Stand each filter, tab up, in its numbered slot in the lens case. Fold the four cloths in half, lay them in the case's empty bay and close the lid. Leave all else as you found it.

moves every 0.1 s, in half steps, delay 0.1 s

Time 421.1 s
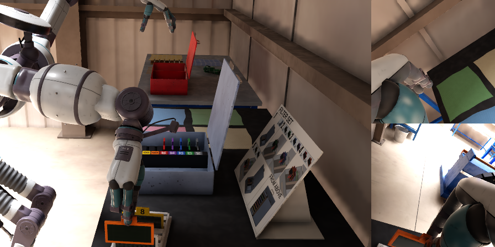C520 R473626456500600496477496403000t521548653i525568655m509555579e368565522 L470561762501600500400501496119t521513652i530370654m506370654e346527821

R501464542500488500500e473492493
R500480563500480500500e460504483
R501494579500472500500
R501500589500468500500
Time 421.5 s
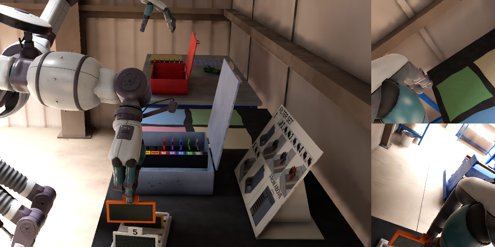C520 R473619466500600495488495401000t521548653i525568655m509555579e361565519 L470561762501600500400501496119t521513652i530370654m506370654e346527821

R503502593500468500500
R502500597502470500500
R502502597502470500500e469518486
R502502597502468500500e473522487
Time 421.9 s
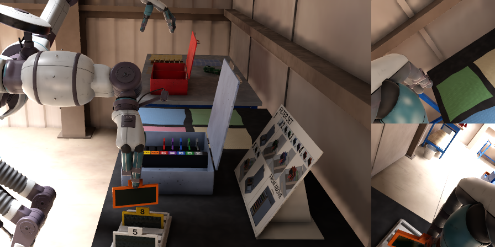C520 R474619483502600494507494400000t521548653i525568655m509555579e354566517 L470561762501600500400501496119t521513652i530370654m506370654e346527821

R501504595502468500500e477522487
R501502595502470500500
R502502597502470500500
R502502597502468500500
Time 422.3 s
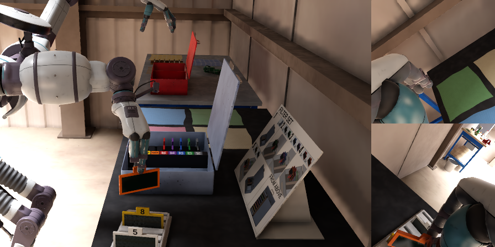C520 R474620505503600495532494405000t521548653i525568655m509555579e349570515 L470561762501600501400501496119t521513652i530370654m506370654e346527821

R502502597502468500500t504518494m500501499
R501500595502468500500e494506497
R501502595502468500500e498506498
R501502595502470498500e502502500
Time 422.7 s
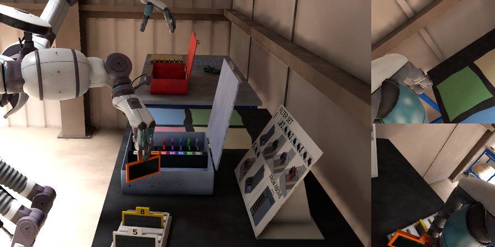C520 R475620525504600495553494415000t521547653i525567655m509556579e348571514 L470562762501600500400501496119t521513652i530370654m506370654e346527821

R502502597502470498500e504494502
R502502597502468500500
R503502595502468500500
R503502595502468500500
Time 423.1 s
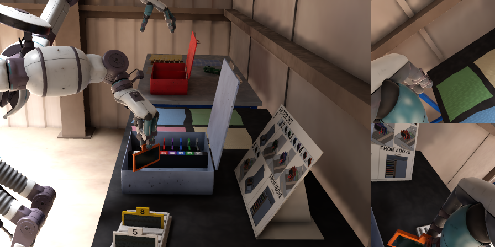C520 R476620545505600496570493429000t521547653i525567655m509556579e350568515 L470561762501600501400501496119t521513652i530370654m506370654e346527821

R503502595502470500500
R503500595502470500500
R501502595502468500500e517484510
R501502595502468498500
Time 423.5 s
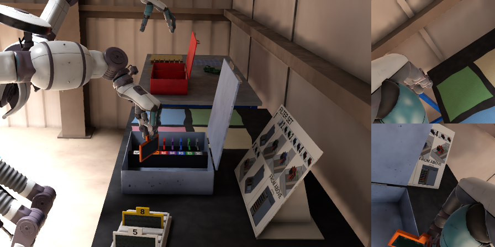C520 R477620562506600497582493443000t521547653i525567655m509556579e352563518 L470561762501600501400501496119t521513652i530370654m506370654e346527821

R501502589502468498500
R502500579502468500500
R502502569502472500500
R502504567504480500500
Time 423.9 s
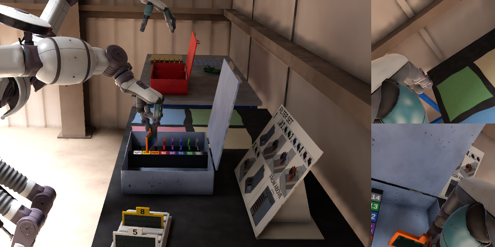C520 R477621583507600498594493466000t521547653i525567655m509556579e357557521 L470561762501600501400501496119t521513652i530370654m506370654e346527821

R502502569504488500500
R503504571502492500500e535470526
R503504573500492498500
R501504571500490500500
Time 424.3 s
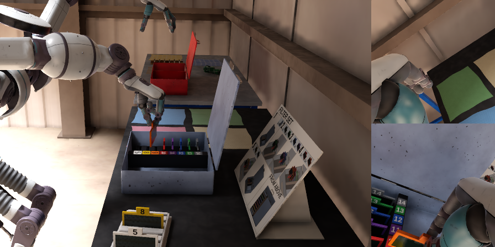C520 R478621595507600500596493474000t521547653i525567655m509556579e362552525 L470561762501600501400501496119t521513652i530370654m506370654e346527821

R501504571502490500500
R502504569502490500500
R500506564502490500500
R501508557502490500500
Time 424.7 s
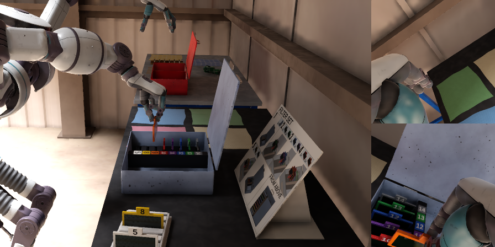C520 R479622612507600500598493481000t521547653i525567655m509556579e372544534 L470561762501600501400501496119t521513652i530370654m506370654e346527821

R501514544500492500500
R500520530
R500524520502498498500
R499530512
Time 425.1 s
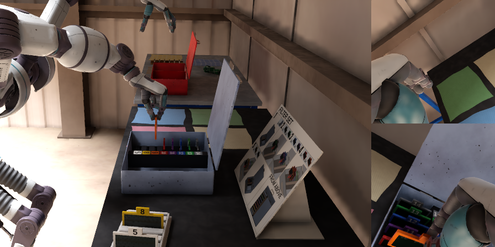C520 R479626621507600500599493486000t521547653i525567655m509556579e377542538 L470562762501600501400501496119t521513652i530370654m506370654e346527821

R499532506e514516498
R500532502
R500534500
R500532500
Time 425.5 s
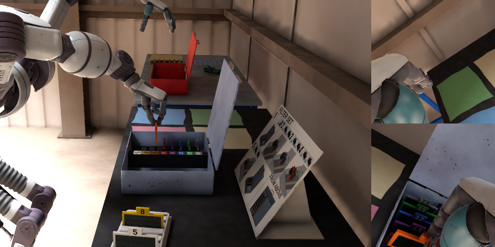C520 R479632622507600501599493486000t521547653i525567655m509556579e379545538 L470562762501600500400501496119t521513652i530370654m506370654e346527821

R500530500
R498530500
R498524500
hold
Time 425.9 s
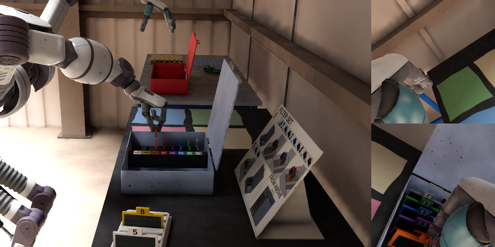C520 R479639622508600501599493486000t521547653i525567655m509556579e382547538 L470561762501600500400501496119t521513652i530370654m506370654e346527821

hold
R500500500
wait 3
R500502500
R500506500500500502500
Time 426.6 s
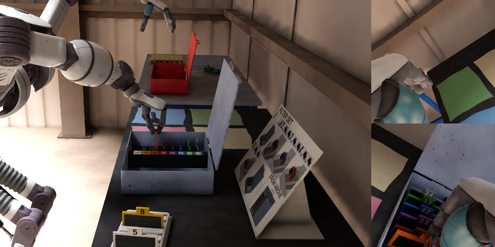C520 R479640622508600501599493486000t521547653i525567655m509556579e382547538 L470561762501600500400501496119t521513652i530370654m506370654e346527821

R500510500
R502510502500500502500
R502510502
R500510500500500502500
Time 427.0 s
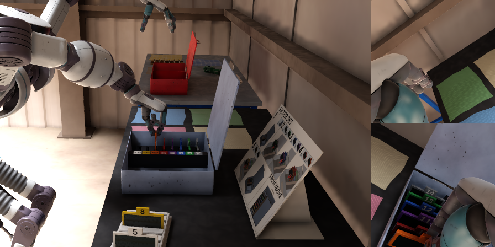C520 R479642622506600501599494486000t521547653i525567655m509556579e383547539 L470561762501600500400501496119t521513652i530370654m506370654e346527821

R500512500
R500512500
R500512500
R500512500
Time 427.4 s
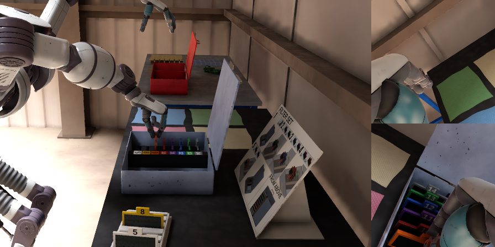C520 R479644622505600501599495486000t521547653i525567655m509556579e384548539 L470561762501600500400501496119t521513652i530370654m506370654e346527821

R500512500
R500512500
R498512500
R500498498
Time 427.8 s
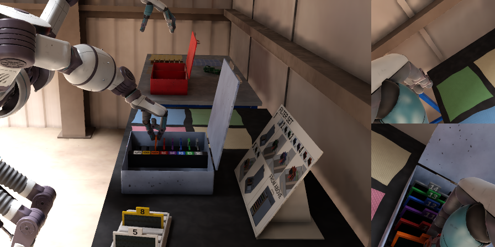C520 R479646622506600501599495486000t522547653i525567655m509556579e385548539 L470561762501600500400501496119t521513652i530370654m506370654e346527821

hold
hold
hold
hold
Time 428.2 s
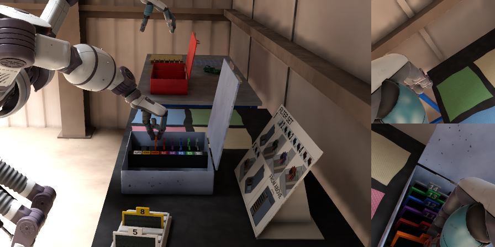C520 R479646622506600501599495486000t521547653i525567655m509556579e385548539 L470561762501600500400501496119t521513652i530370654m506370654e346527821

hold
R500498500504500500500
R500496500506500501500
R500492498508500501500
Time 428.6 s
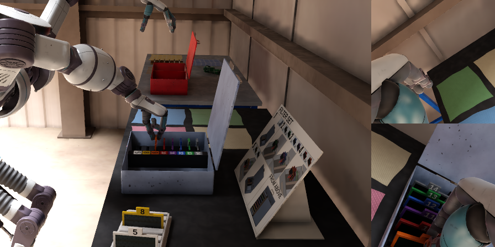C520 R479645622505600503599495486000t521547653i525567655m509556579e384549538 L470562762501600500400501496119t521513652i530370654m506370654e346527821

R500492498508498501500
R500494500508498501500
R500494500508500501500
R500492498508500501500
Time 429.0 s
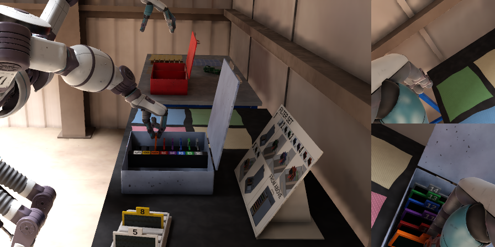C520 R479644622505600508599497486000t521547653i525567655m509556579e382551536 L470561762501600500400501496119t521513652i530370654m506370654e346527821

R500492498508500501500
hold
hold
hold
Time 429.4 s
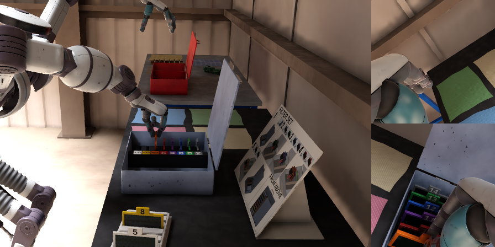C520 R479643622504599512599497486000t521547653i525567655m509556579e380552534 L470561762501600500400501496119t521513652i530370654m506370654e346527821

R500500502496500500500
R500500502494500499500
R500498502492500497500
R500498502492502497500
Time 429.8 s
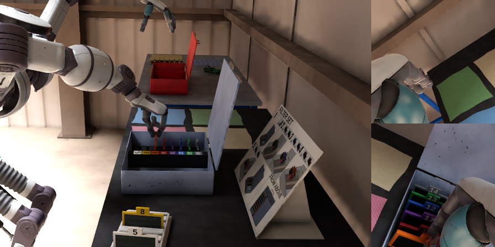C520 R479643622505600508599496486000t521547653i525567655m509556579e381550536 L470561762501600500400501496119t521513652i530370654m506370654e346527821

R500500502490502499500
R500500502492500499500
R500500502494500499500t505518493i503482493
hold
